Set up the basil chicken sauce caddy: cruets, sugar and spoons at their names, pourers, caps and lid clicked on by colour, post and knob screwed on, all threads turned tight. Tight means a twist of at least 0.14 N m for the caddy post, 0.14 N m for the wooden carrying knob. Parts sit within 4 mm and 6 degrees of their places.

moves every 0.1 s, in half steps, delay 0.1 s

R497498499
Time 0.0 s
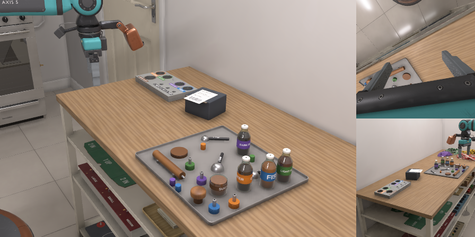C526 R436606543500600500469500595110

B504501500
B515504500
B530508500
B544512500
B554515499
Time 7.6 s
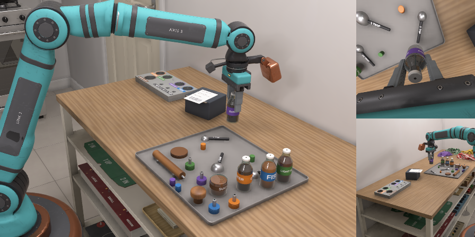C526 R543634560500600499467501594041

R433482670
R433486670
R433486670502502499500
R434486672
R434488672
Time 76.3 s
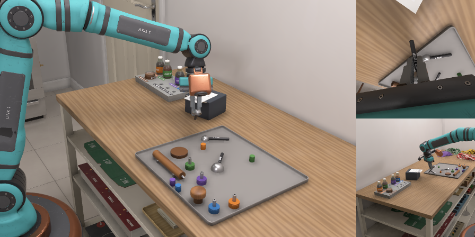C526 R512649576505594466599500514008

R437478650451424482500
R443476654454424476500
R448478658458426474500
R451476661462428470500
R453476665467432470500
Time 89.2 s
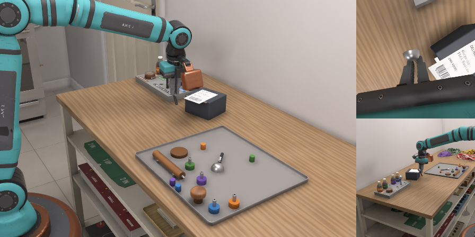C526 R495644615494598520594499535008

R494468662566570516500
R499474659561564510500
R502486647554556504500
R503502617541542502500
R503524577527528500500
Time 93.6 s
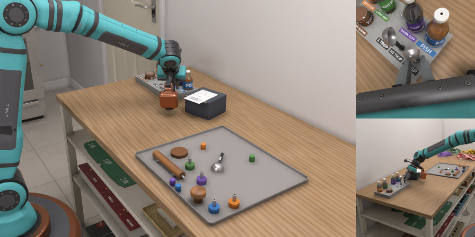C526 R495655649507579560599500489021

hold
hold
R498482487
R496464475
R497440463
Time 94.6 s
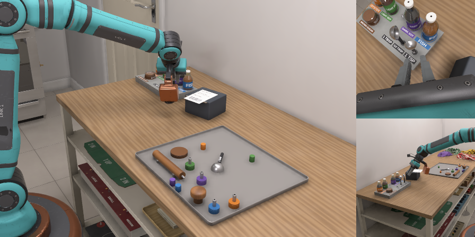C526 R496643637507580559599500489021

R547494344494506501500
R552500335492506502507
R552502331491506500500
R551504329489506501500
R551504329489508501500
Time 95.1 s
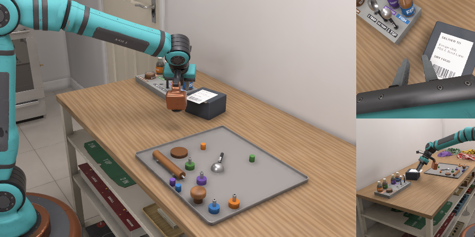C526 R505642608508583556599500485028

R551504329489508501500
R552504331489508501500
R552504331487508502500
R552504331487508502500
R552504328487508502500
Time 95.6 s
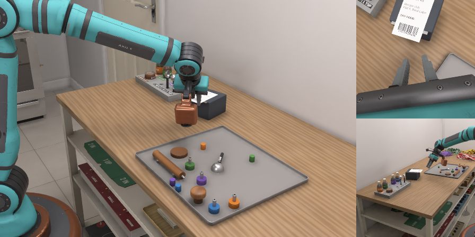C526 R515643576510586550598500481028

R551504329490508503500
R551504329490508503500
R552506331492506502500
R551508334492506502500
R549516343492506502500
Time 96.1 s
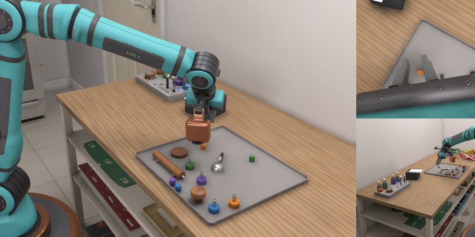C526 R525644544511589544597500476028

R542524360
R531536397
R520542432496502500500
R510534466
hold
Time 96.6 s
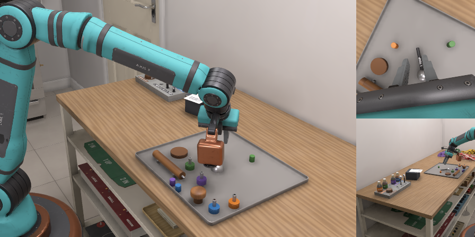C526 R532650522511590542597501474028

hold
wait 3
R498498501
hold
R497498504
hold
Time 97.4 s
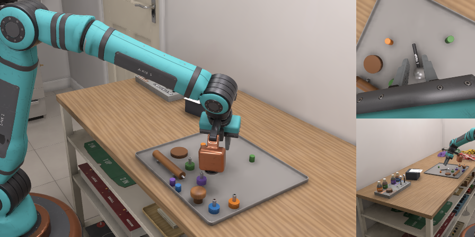C526 R532652521511591541596500473028

R497498504
hold
hold
R498514501
R498532501
R496550500
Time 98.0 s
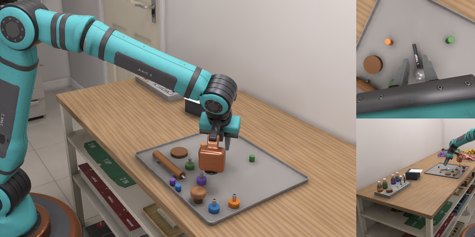C526 R532654521511591541596500473028

R497556499
R496552500
R498544501
R498528501
hold
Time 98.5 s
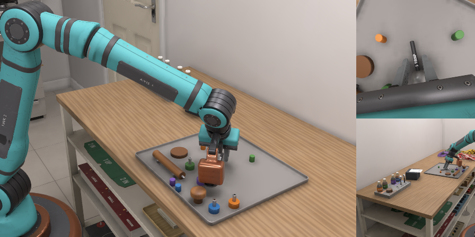C526 R532664521511591541596500473028

hold
R498500501
R498498501499500498472
hold
hold
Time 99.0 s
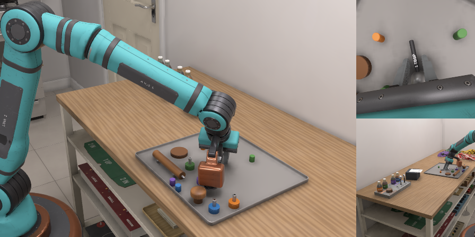C526 R532665521511591541596500473009

hold
hold
hold
R496478502500498500500
R496458509498496501500
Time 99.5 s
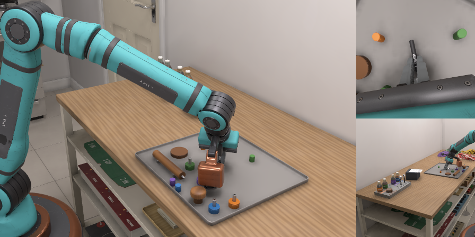C526 R532664521511591541596500474008

R485438532494490501500
R471432562487484502500
R456438600479476504500
R444448629473468505500
R436456649467460505500
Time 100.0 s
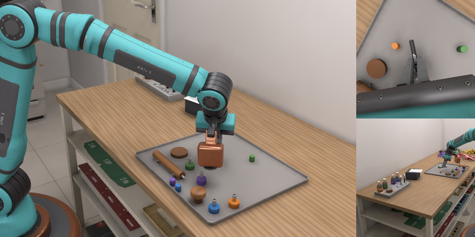C526 R527654533506594533599499484008

R432462655463456503500
R431462658460450500500
R431464658458448496500
R433462657456444493500
R435462656454442489500
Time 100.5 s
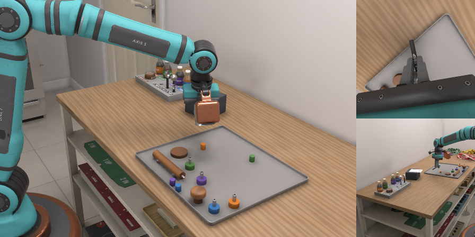C526 R515647562499600508599500516008

R438460657453440486500
R439460656453438481500
R443460658453436477500
R443460658454436471500
R446458659457436468500
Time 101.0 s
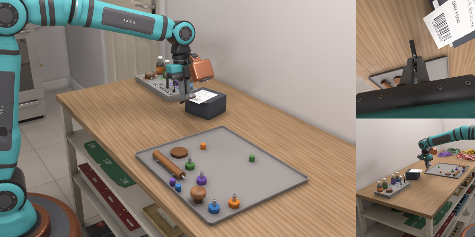C526 R504640592514597478584500554008

R447456661461436463500
R448456665464436460500
R449454666468436458500
R448454669471436456500
R447454670476438456500
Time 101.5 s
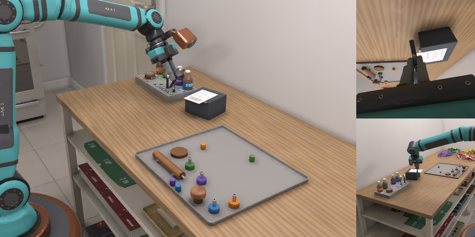C526 R495632623549581468555500584008

R448454672480440456500
R446456673485444456500
R446462673488446459500
R447476666492452462500
R455506641495458467500
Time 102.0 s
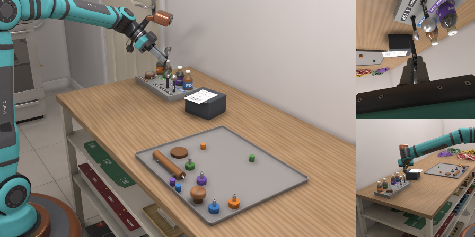C526 R485625656578560483521501598008

R465542609499464471500
R480580571501468475500
R490606538501472479500
R496610515501478484500
R498594505
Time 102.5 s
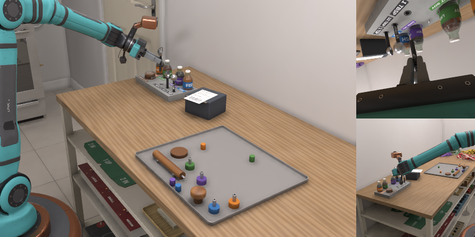C526 R481638671589546499501500600008

R498562501500492496500
R499532498
hold
hold
hold
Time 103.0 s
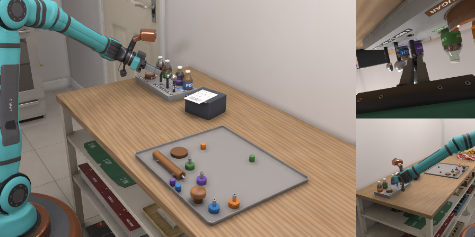C526 R481646671590544503497500600008

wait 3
R500496496
hold
hold
R500496496
hold
hold
R499506498
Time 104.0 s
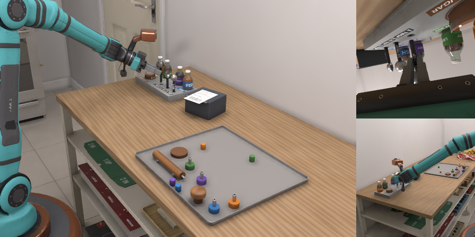C526 R481646671590544502497500600008

R500514500
R500522500
R500522500
hold
R499508498
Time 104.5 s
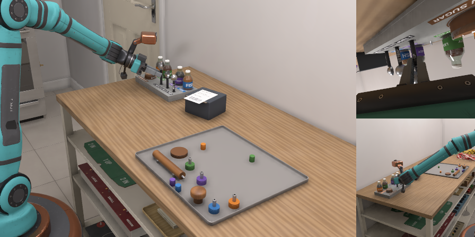C526 R481650671590544502497500600008

hold
hold
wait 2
R496506497
R495516498
R495520498
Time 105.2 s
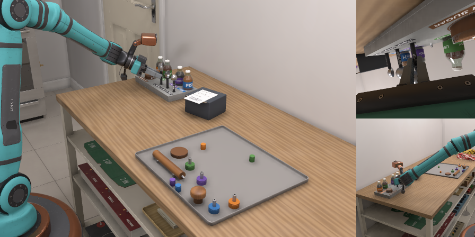C526 R481651671590544503497500600008

R495518498
R496510497500500500500
hold
hold
hold
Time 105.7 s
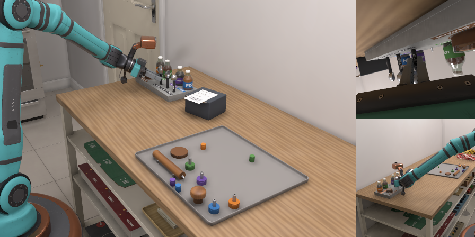C526 R481654671590543503497500600008

hold
R496498497500502500513
hold
hold
hold
hold
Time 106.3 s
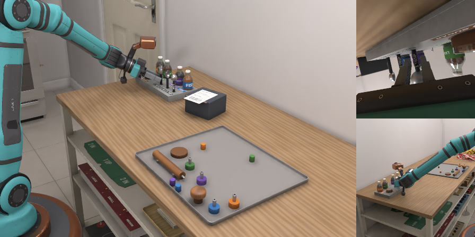C526 R481654671590543502498500600021

hold
R480488496
R464476496
R449452497501500502500
R449430492500500504500
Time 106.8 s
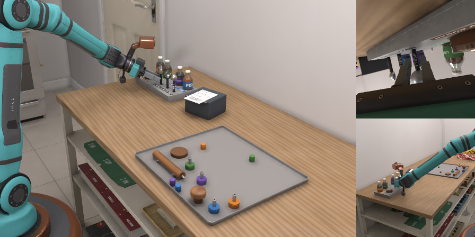C526 R478652671590543502498500600021

R465416479500500509500
R487414460499498512500
R509426419499500516500
R526444382499500521500
R534466353501500524500
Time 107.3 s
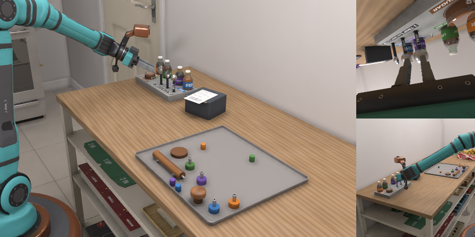C526 R474639665587549502497500600021

R539482337500500527507
R540496330500500531500
R539502328499500534500
R538508326500500536500
R538508326498500537500
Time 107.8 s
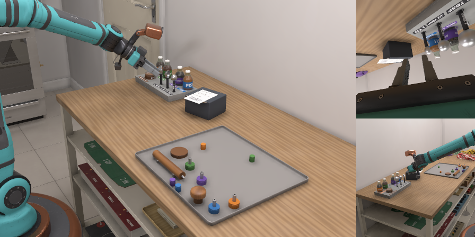C526 R481637634576565502497500600028

R538510326498500537500
R538510326499500538500
R538510326499500538500
R536510327497500539500
R535510326497500539500
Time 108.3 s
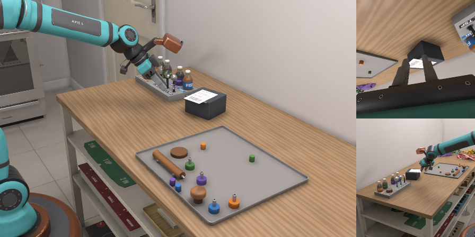C526 R489639602557582502497500600028

R536510327497500539500
R535508326497500539500
R536510327497500539500
R535510326497498539500
R536508327496500538500
